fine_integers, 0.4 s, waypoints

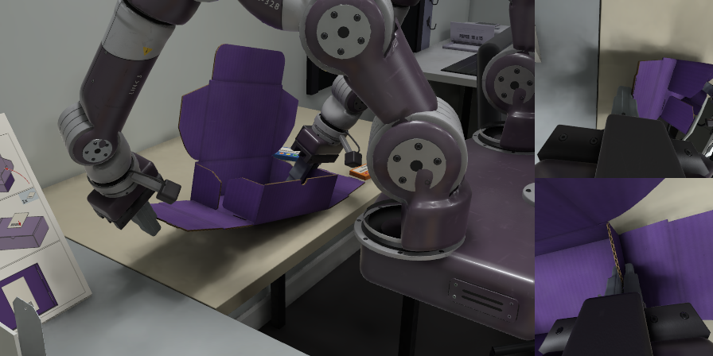R 448 -114 29, 43 24 -87, -6 -96 -29, 7. L 457 256 93, 17 -50 -85, -6 -87 50, 0. Base. Camera -216 809 543, 57 -72 -40, -79 -62 -1
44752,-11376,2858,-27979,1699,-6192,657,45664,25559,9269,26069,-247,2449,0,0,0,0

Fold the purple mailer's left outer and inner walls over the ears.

44789,-11072,2813,-29134,1388,-6375,0,45618,25411,9062,26033,-262,2429,0,-17,-2,-2
